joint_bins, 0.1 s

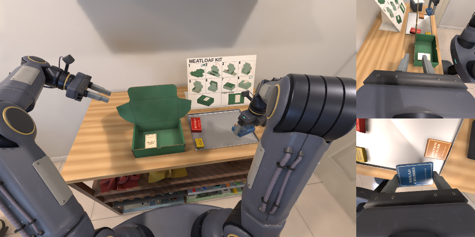R joints -32 26 -67 97 10 61 -51, 421 -380 100, 3 3 -100, 27 -96 -2, 89. L joints 2 35 -20 56 45 102 -104, 550 214 260, -1 -82 -57, -100 0 2, 35. Torso joints 470. Base. Head -8 47. Camera 52 -11 623, 67 -10 -73, -14 -99 0

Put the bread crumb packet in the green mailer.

123 125 135 131 124 127 117 200 128 128 128 128 128 128 128 81 129 128 128 128 128 128
